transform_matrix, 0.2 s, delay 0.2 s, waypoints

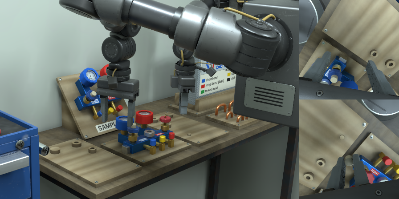R 431 -107 96, 0 -1 -100, -66 75 0, 16. L 485 171 121, 0 0 -100, 97 25 0, 68. Base. Camera -340 1237 595, 53 -79 -29, -82 -57 4
right matrix: -0.753 -0.658 -0.004 0.431 -0.658 0.753 -0.005 -0.107 0.006 -0.001 -1.000 0.096; gripper: 0.016
left matrix: -0.252 0.968 0.001 0.485 0.968 0.252 -0.004 0.171 -0.004 0.000 -1.000 0.121; gripper: 0.068
base: 0.000 0.000 0.000

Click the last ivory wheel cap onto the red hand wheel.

right matrix: -0.758 -0.652 0.001 0.458 -0.652 0.758 -0.002 -0.052 0.001 -0.003 -1.000 0.108; gripper: 0.008
left matrix: -0.193 0.981 0.001 0.485 0.981 0.193 0.002 0.205 0.002 0.001 -1.000 0.109; gripper: 0.069
base: 0.000 0.000 -0.001
